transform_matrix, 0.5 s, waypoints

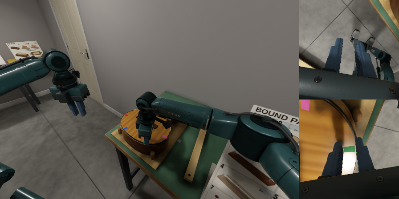R 430 140 118, 1 0 -100, -99 -12 -1, 22. L 369 410 256, 0 -1 -100, 22 -97 1, 22. Base. Camera 114 27 561, 79 26 -56, 31 -95 0
right matrix: 0.125 -0.992 0.007 0.430 -0.992 -0.125 -0.001 0.140 0.002 -0.006 -1.000 0.118; gripper: 0.022
left matrix: 0.974 0.225 -0.004 0.369 0.225 -0.974 -0.008 0.410 -0.006 0.007 -1.000 0.256; gripper: 0.022
base: 0.000 0.000 0.000

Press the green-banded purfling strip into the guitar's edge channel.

right matrix: 0.127 -0.992 0.008 0.433 -0.992 -0.127 0.000 0.140 0.001 -0.008 -1.000 0.111
